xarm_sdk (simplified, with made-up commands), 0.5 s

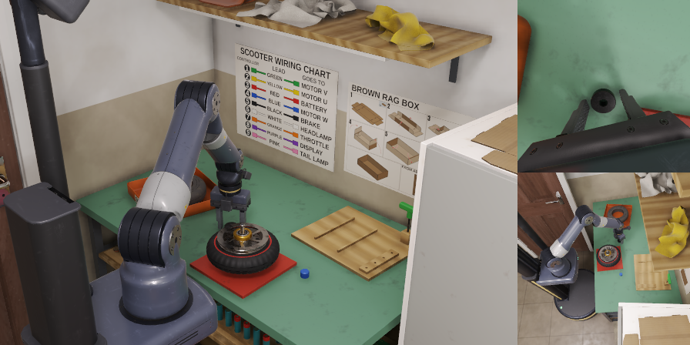R 523 267 14, 1 0 -100, 49 -87 0, 58. Base. Camera -595 -1011 1060, 62 64 -45, 72 -70 -1
arm.set_servo_cartesian([523.4, 266.8, 14.5, -179.9, -0.4, 29.5])
arm.set_gripper_position(450)
base.move(0.0, 0.0, 0.0)

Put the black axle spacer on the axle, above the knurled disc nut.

arm.set_servo_cartesian([523.9, 267.4, 14.5, -180.2, -0.1, 29.5])
arm.set_gripper_position(235)
base.move(0.2, -0.1, 0.0)
